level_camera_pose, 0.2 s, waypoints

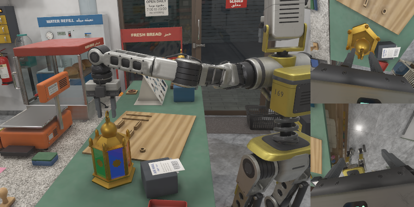R 612 187 1443, 0 100 0, 96 0 27, 110. L -190 344 861, 0 100 1, 100 0 -10, 41. Base. Camera 603, -2 34 94, 100 5 0
R653547611500600500596500527110 L453586465500600501600500490041 B500500500

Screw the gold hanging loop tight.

L453586465500600501600500507041
